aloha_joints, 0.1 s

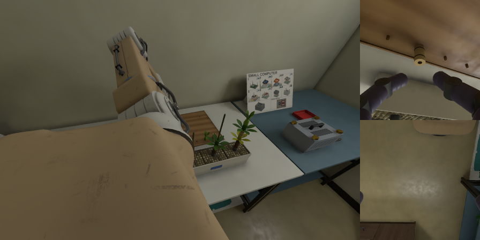R joints 126 22 -103 104 -83 32 80, 366 -182 307, 0 0 -100, 0 100 0, 126, tips 0 -74 146, 0 74 147. L joints 30 112 -95 94 -11 43 -60, 130 575 88, 26 -42 -87, 85 53 0, 28, tips 0 23 146, 0 -22 146. Torso joints 517. Base. Head 77 40. Camera 38 85 615, 17 74 -65, 97 -23 0
[0.527, 1.961, -1.659, 1.634, -0.187, 0.750, -1.054, 0.22, 0.000, 0.023, 0.146, 0.000, -0.022, 0.146, 2.203, 0.387, -1.794, 1.807, -1.457, 0.555, 1.388, 1.00, 0.000, -0.074, 0.146, 0.000, 0.074, 0.147, 0.517, 0.000, 0.000, 0.000, 1.342, 0.706]

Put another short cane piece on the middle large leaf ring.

[0.529, 1.951, -1.662, 1.633, -0.184, 0.741, -1.051, 0.23, 0.000, 0.024, 0.146, 0.000, -0.021, 0.147, 2.203, 0.385, -1.794, 1.806, -1.457, 0.555, 1.388, 1.00, 0.000, -0.074, 0.146, 0.000, 0.074, 0.147, 0.517, 0.000, 0.000, 0.000, 1.340, 0.706]
